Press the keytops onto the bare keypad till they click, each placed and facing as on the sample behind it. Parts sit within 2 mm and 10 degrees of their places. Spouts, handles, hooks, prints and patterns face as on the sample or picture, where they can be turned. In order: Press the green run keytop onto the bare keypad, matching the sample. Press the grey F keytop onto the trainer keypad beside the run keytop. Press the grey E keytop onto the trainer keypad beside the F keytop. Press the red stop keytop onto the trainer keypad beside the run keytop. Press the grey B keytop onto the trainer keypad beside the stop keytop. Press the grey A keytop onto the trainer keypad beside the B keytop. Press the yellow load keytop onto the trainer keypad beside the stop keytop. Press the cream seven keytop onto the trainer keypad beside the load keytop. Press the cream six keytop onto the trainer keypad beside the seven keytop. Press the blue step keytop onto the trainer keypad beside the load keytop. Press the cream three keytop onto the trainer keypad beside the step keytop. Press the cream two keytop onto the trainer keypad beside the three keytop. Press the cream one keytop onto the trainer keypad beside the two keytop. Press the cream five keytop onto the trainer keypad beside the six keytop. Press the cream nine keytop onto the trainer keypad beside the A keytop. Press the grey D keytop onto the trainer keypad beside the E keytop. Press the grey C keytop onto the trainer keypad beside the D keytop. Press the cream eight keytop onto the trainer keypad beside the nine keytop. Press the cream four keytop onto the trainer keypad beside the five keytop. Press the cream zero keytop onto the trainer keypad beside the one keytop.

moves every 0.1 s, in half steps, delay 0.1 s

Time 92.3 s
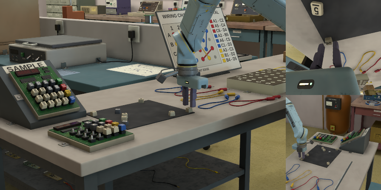C512 R532592620500600500443500582024e553490559

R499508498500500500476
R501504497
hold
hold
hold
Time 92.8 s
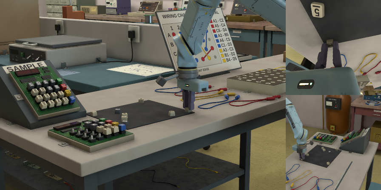C512 R532594619500600500443500582015e552491559

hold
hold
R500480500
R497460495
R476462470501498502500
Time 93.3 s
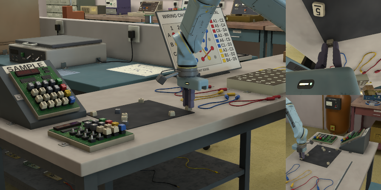C512 R532590619500600500443500582015e554488558

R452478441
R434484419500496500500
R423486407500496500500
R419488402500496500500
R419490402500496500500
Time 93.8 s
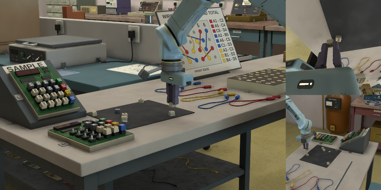C512 R516585600500600500440500580015e556489545

R419490402500496500500
R418492401500496500500
R420494402498496501500
R420494402498496501500
R419492404500496500500
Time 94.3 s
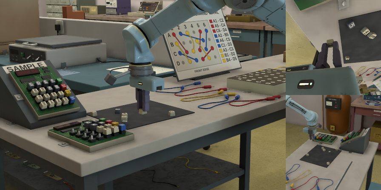C512 R490582571500600500437500578015e554500530

R419492404500496500500
R423494407498496501500
R426498412498496501500
R439506430500496500500
R457514450
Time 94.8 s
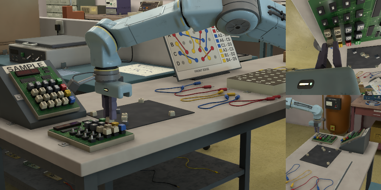C512 R470582547501600500435500576015e548515528

R475512473499498503500
R489508488
R496502497
hold
hold
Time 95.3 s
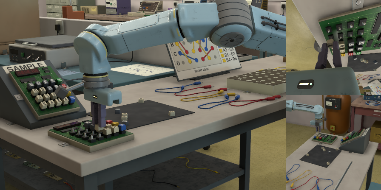C512 R466584543500600500434500575015e546519529

hold
R500510500500502500500
R500520500
R500524500
R500524500
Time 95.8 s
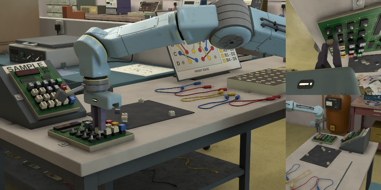C512 R466587543500600500435500576015e546520529

R497532499
R496542500
R496550500
hold
R497528499
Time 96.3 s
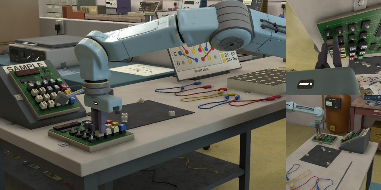C512 R466588543499600499434500575015e545522529

R498502501
R498498501
R498496501
hold
hold
R498496501500500500510
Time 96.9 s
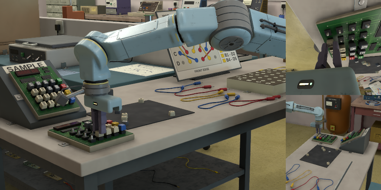C512 R466588543500600500435500576015e546521529

R498496501500500500509
hold
hold
R500492500e500502496
R500476500
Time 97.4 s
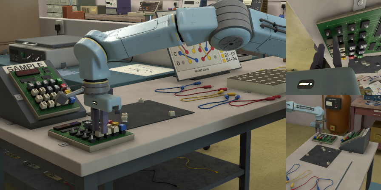C512 R466587543500600500435500576024e546521529

R512474514500492500500
R532482544500480500500
R551494568500466500500
R563500584500458500500
R570502592500454500500
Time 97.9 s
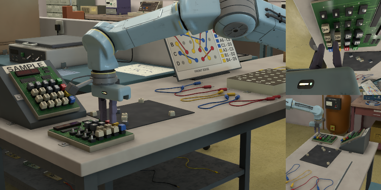C512 R475583554500600500421500562024e550507530

R572504596500452500500
R572508596502452499500
R570512597502452499500
R570514597500452500500
R572514596500454500500
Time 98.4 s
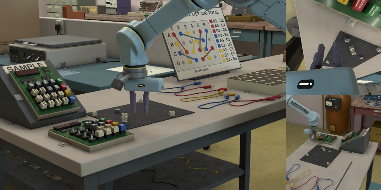C512 R493585577500600500403500525024e554494539

R571516594503454501500
R566518590503454501500
R558518578502460499500
R545516562499470498500
R529512539500480500500
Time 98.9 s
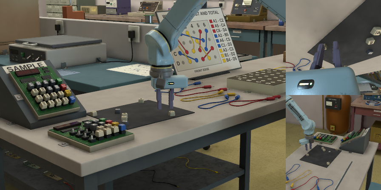C512 R512589601500600500402500482024e557484559

R515508521500490500500
hold
R501502502502500499500
hold
hold
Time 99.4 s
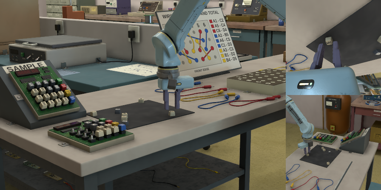C512 R516591607500600500404500472024e557483564

hold
R500506500
R500514500
R500516500
R500510500500502500476
R503504501
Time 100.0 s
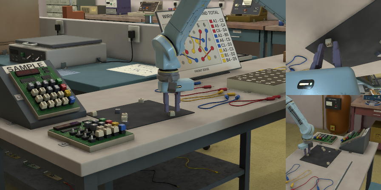C512 R516594607500600500404500473024e556485565

R503502501
hold
hold
R500480500
R497460495500496500500
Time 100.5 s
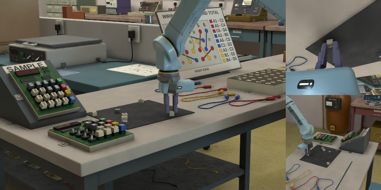C512 R516594607500600500404500473014e557484564

R479462472500474500500
R454478445500450500500
R436484423500430500500
R429484410500420500500
R425484406500416500500
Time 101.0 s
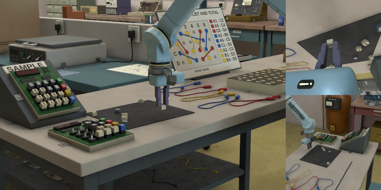C512 R505586594500600500423500436014e558482559

R423488407500416500500
R424488409501416502500e480530479
R426488408499416503500e478534480
R426490408498416501500
R425496410500416500500
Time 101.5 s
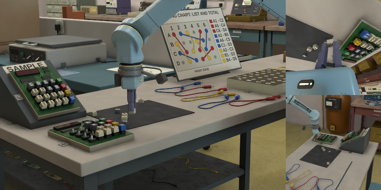C512 R484582568500600500494500400014e553491554

R425500410501418502500
R432502416499424503500
R446506433498438501500
R460510453500456500500
R477510473500474500500
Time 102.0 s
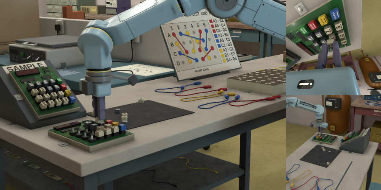C512 R467582548500600500556500417014e545506551

R489508488498488501500
R496504497
R500504500500500500500
hold
hold
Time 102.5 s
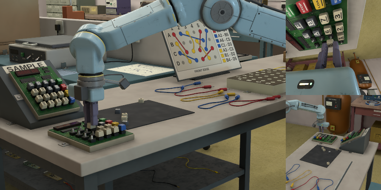C512 R463584544500600500566500425014e542512550

hold
R504506503500502500500
R505510504
R504510503500502500500
R503512501
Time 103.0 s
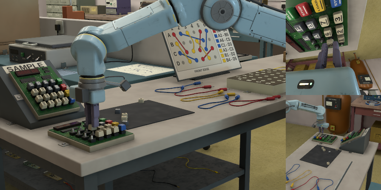C512 R464586545500600500565500424014e542512551

R500516500
R499522498
R497532499
R497546499
R496554500
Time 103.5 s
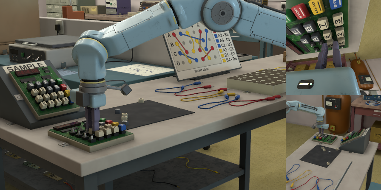C512 R464588545499600500565501424014e542513550

hold
R497532499
R500506500
R502502499
R502500499
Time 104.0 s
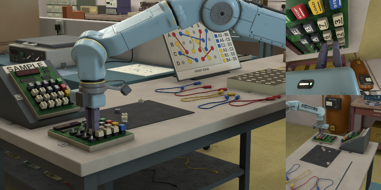C512 R464588545500600500565500424014e542512550

hold
hold
R500500500500500500510
hold
hold
R500500500
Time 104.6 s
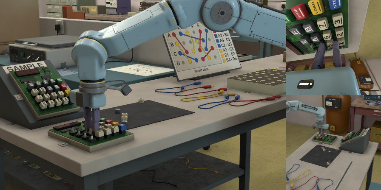C512 R464588545500600500565500424025e542512550

R500492500
R500476500
R506470521500504500500
R517482559500514500500
R525494597500524500500
